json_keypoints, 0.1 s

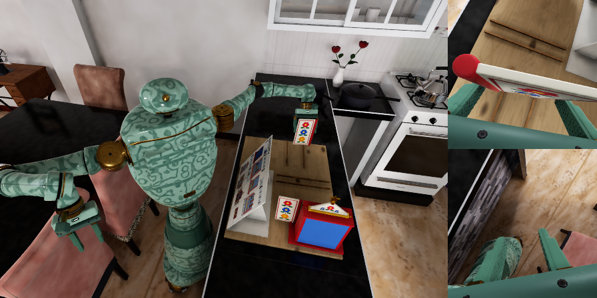R 310 -381 365, 33 0 -94, 0 -100 0, 46. L 132 716 223, 46 -31 -83, -56 -83 0, 98. Base. Camera 820 -213 1071, -63 37 -68, 51 86 -1
{"right": {"points": [270.3, -381.0, 478.4, 310.0, -348.4, 365.1, 310.0, -414.0, 365.2]}, "left": {"points": [77.0, 753.3, 322.7, 99.1, 667.5, 222.7, 164.9, 765.0, 222.8]}, "base": [0.0, 0.0, 0.000]}

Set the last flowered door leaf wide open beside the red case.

{"right": {"points": [270.3, -381.1, 478.4, 310.0, -348.5, 365.1, 310.0, -414.1, 365.2]}, "left": {"points": [76.9, 753.2, 322.8, 102.4, 672.5, 222.7, 161.5, 760.1, 222.8]}, "base": [0.0, 0.0, -0.003]}
